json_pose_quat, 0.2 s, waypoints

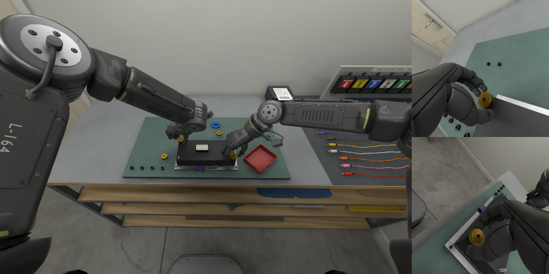R 455 -103 90, 1 -1 -100, -18 98 -2, 29, tips 13 19 104, 19 60 105, 5 60 106, -8 35 47, -18 35 43. L 532 98 92, -1 1 -100, -62 -78 0, 29, tips 11 -18 104, 21 -59 105, 6 -59 105, -8 -35 47, -18 -35 43. Base. Head 0 49. Camera 133 -2 562, 66 0 -75, 0 -100 0
{"right": {"position": [0.455, -0.103, 0.090], "rotation": [0.002, -0.088, 0.996, -0.007], "gripper": 0.029, "thumb": [0.013, 0.019, 0.104], "index": [0.019, 0.060, 0.105], "middle": [0.005, 0.060, 0.106], "ring": [-0.008, 0.035, 0.047], "little": [-0.018, 0.035, 0.043]}, "left": {"position": [0.532, 0.098, 0.092], "rotation": [0.003, -0.945, 0.328, 0.007], "gripper": 0.029, "thumb": [0.011, -0.018, 0.104], "index": [0.021, -0.059, 0.105], "middle": [0.006, -0.059, 0.105], "ring": [-0.008, -0.035, 0.047], "little": [-0.018, -0.035, 0.043]}, "base": [0.000, 0.000, 0.000], "head": [0.001, 0.850]}

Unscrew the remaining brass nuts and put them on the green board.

{"right": {"position": [0.455, -0.101, 0.091], "rotation": [0.004, 0.158, 0.987, -0.004], "gripper": 0.033, "thumb": [0.013, 0.017, 0.105], "index": [0.019, 0.062, 0.105], "middle": [0.005, 0.062, 0.106], "ring": [-0.008, 0.034, 0.052], "little": [-0.018, 0.034, 0.047]}, "left": {"position": [0.533, 0.098, 0.092], "rotation": [0.001, -0.841, 0.542, 0.004], "gripper": 0.032, "thumb": [0.012, -0.017, 0.104], "index": [0.021, -0.062, 0.105], "middle": [0.006, -0.061, 0.105], "ring": [-0.008, -0.035, 0.051], "little": [-0.018, -0.034, 0.047]}, "base": [0.000, 0.000, -0.001], "head": [0.000, 0.850]}
